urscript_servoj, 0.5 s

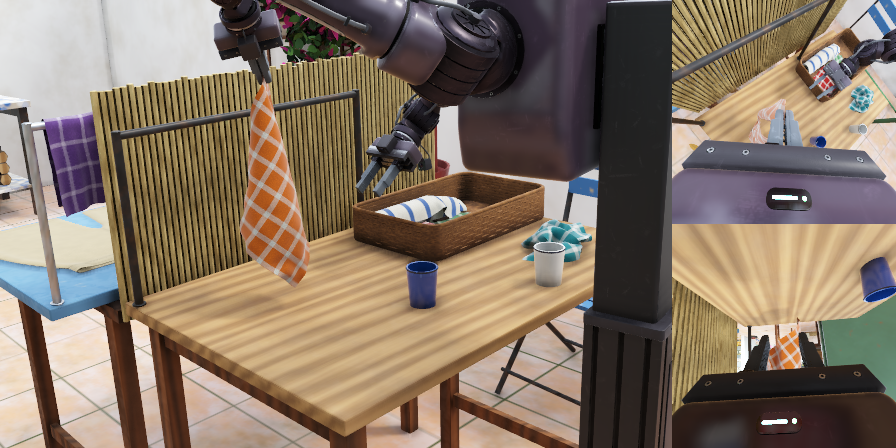R joints 95 62 -122 96 -22 36 55, 514 -167 176, 10 79 -61, -99 13 0, 41. L joints 130 42 -113 98 -49 32 -67, 564 71 437, 25 -55 -80, -77 -61 18, 2. Torso joints 794. Camera -448 1068 583, 62 -72 -29, -77 -64 -5
servoj([1.6537, 1.0773, -2.1305, 1.6781, -0.3792, 0.6281, 0.9535]) # right
rq_move(160) # right
servoj([2.2613, 0.7374, -1.9780, 1.7062, -0.8480, 0.5584, -1.1680]) # left
rq_move(251) # left
set_torso([0.794])

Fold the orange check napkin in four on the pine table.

servoj([2.2829, 0.7334, -2.0545, 1.6778, -0.7546, 0.6515, -1.5055]) # left
rq_move(255) # left
